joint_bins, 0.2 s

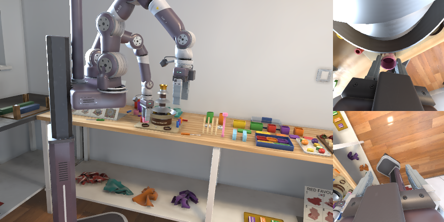R joints 46 -4 32 107 0 45 0, 277 -409 1136, 0 0 -100, -71 -70 0, 94. L joints 6 24 69 74 -2 14 1, 377 222 869, -1 1 -100, 7 -100 -1, 41. Torso joints 821. Base. Camera -193 -1256 1337, 42 87 -25, 90 -42 6

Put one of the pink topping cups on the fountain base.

128 128 128 128 128 128 128 255 128 131 128 126 129 127 126 101 128 128 128 128
